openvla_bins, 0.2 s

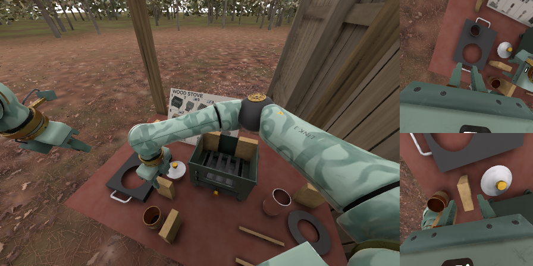R -142 167 491, 0 73 68, 38 -63 68, 50. L -354 44 399, 7 45 89, 98 13 -15, 22. Base. Head -17 43. Camera 598, 0 -73 -68

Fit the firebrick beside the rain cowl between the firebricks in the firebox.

128 138 137 128 128 128 116 128 128 128 128 128 128 50 128 128 128 128 128
